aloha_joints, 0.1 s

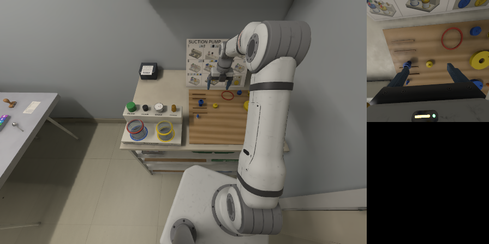R joints -19 40 86 0 55 -1, 634 195 139, -1 0 -100, 34 -94 0, 100. Torso joints 530. Base. Head 20 57. Camera -11 174 717, 51 19 -84, 35 -94 0
[-0.326, 0.704, 1.499, 0.003, 0.951, -0.018, 0.91, 0.530, 0.000, 0.000, 0.000, 0.352, 1.002]

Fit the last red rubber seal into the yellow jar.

[-0.264, 0.797, 1.403, 0.002, 0.954, -0.089, 0.91, 0.530, 0.000, 0.000, 0.000, 0.352, 1.002]
